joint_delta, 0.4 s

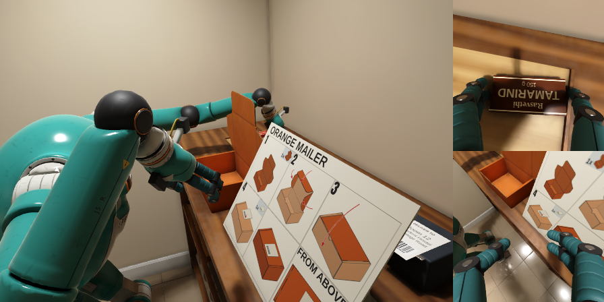R joints 23 84 54 126 122 -95 84, 357 -296 1055, 33 52 -78, 84 -54 -1, 60, tips 0 -39 146, 12 38 146, -12 38 146. L joints 97 52 -42 58 -128 82 -52, 762 330 880, 45 15 -88, 29 -96 -2, 126, tips 0 75 145, 12 -74 147, -12 -74 147. Torso joints 368. Base. Camera 356 -812 1333, 12 92 -37, 98 -17 -8

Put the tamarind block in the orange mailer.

R500500500500500500500501t500500500i500500500m500500500 L502499498498498501499496t500495500i500505500m500505500 B500500500
